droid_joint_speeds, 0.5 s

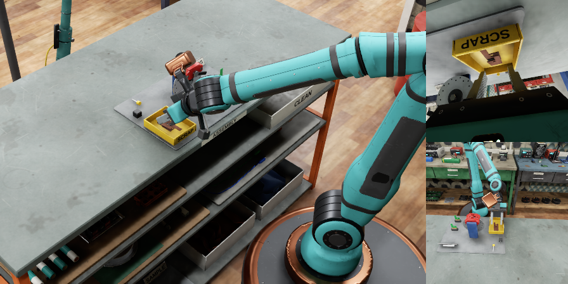R joints -33 -17 134 -46 30 64, 535 216 50, 71 4 -71, -6 100 -1, 46. Camera -399 1029 1071, 51 -54 -67, -70 -71 4

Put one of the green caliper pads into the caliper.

[-0.01, -0.01, -0.31, 0.40, 0.80, 0.12, 0.82]
